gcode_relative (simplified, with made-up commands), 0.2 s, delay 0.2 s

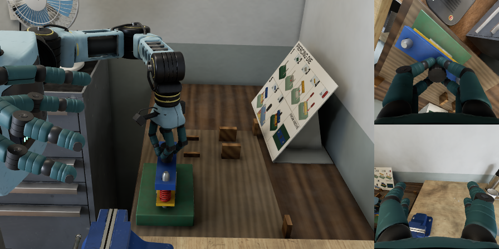R 305 -345 500, 94 16 -29, 16 -99 -4, 112, tips 19 -66 131, 19 66 131, -19 66 131, -19 -66 131. L 390 128 161, 1 0 -100, -62 79 -1, 0, tips 21 7 128, 19 -10 129, -19 -7 129, -19 9 129. Base. Camera 418 -717 704, 2 87 -48, 100 0 3

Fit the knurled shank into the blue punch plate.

T1 G91 G1 X-0.4 Y-0.1 Z0.0
T2 G91 G1 X-0.1 Y-0.3 Z0.3 A0.0 B0.0 C25.8 S29.6
T2 M100 (thumb) -0.8 0.8 -0.2
T2 M100 (index) 0.0 -2.0 -0.1
T2 M100 (middle) 0.0 -2.3 0.3
T2 M100 (ring) 0.0 2.0 0.3
